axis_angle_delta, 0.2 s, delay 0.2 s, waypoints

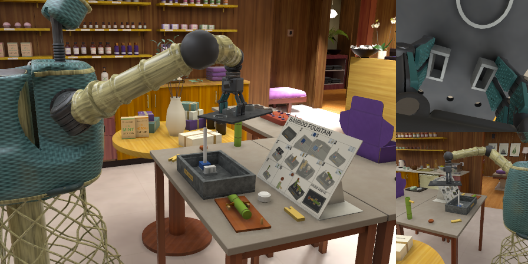R 726 -175 278, -1 0 -100, -41 91 1, 81. Base. Camera -35 -1578 606, 38 89 -26, 92 -39 0

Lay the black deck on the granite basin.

position: -3.6 -3.1 0.2; rotation: 0.00 -0.01 1.00 17.6; gripper: 6.1
base: 0.0 0.0 0.0
